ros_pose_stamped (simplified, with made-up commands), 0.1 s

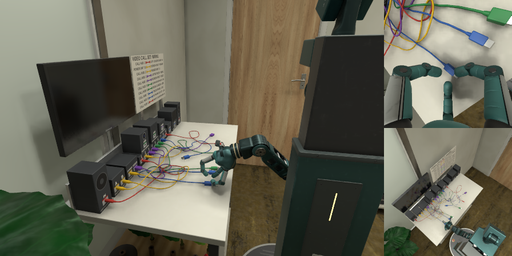R -29 394 31, -3 51 -86, 4 -86 -51, 28, tips 0 -22 136, 19 11 137, -19 11 137. Base. Camera -777 281 535, 91 22 -35, 23 -97 -1
pose: {position: {x: -0.0294, y: 0.3943, z: 0.0314}, orientation: {x: -0.963, y: -0.025, z: 0.007, w: 0.267}}
gripper: {position: 0.0281}
thumb: {thumb_x: 0.0000, thumb_y: -0.0222, thumb_z: 0.1364}
index: {index_x: 0.0195, index_y: 0.0112, index_z: 0.1365}
middle: {middle_x: -0.0194, middle_y: 0.0112, middle_z: 0.1366}
base: {forward: 0.0000, left: 0.0000, turn_left: 0.000}

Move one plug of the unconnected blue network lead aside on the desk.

pose: {position: {x: -0.0302, y: 0.4038, z: 0.0161}, orientation: {x: -0.963, y: -0.028, z: 0.010, w: 0.269}}
gripper: {position: 0.0277}
thumb: {thumb_x: 0.0000, thumb_y: -0.0222, thumb_z: 0.1363}
index: {index_x: 0.0194, index_y: 0.0115, index_z: 0.1365}
middle: {middle_x: -0.0193, middle_y: 0.0114, middle_z: 0.1365}
base: {forward: 0.0002, left: 0.0000, turn_left: 0.000}
